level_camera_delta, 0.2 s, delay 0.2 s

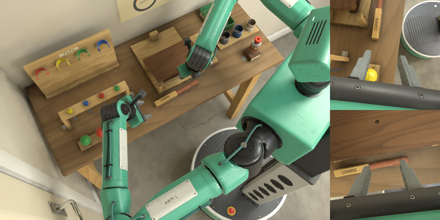R 97 1133 647, -13 96 25, 87 -1 50, 53. L -76 1098 466, 41 82 40, 49 17 -86, 50. Base. Camera 1261, 0 92 39, 100 0 0

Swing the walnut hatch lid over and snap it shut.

R481487533481500489500 L500500500 B500500500
